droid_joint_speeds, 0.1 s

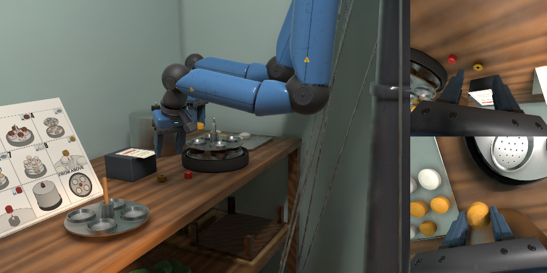R joints 11 14 87 0 -101 4, 514 -302 106, 0 0 -100, 27 96 0, 43. L joints -7 -3 106 16 -84 -42, 472 106 114, 27 -32 -91, 76 65 0, 52. Torso joints 786. Base. Camera 55 1144 398, 28 -94 -22, -96 -28 -4

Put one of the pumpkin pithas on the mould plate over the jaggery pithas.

[-0.47, -0.22, 0.41, 0.00, -0.19, 0.47, 0.56, 0.00, 0.00, 0.00, 0.00, 0.00, 0.00, 0.44, 0.000, 0.000, 0.000, 0.00]
